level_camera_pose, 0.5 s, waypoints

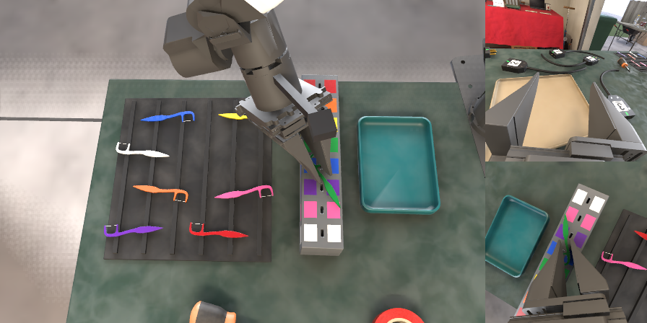R 62 527 199, 32 81 -49, -84 -1 -55, 14. L 145 448 -393, -92 9 39, 39 3 92, 75. Camera 582, -5 93 37, 100 6 0
R516632300532581451416499445014 L536612152408509539539503592075

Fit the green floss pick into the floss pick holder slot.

R516632300532581451417500445000
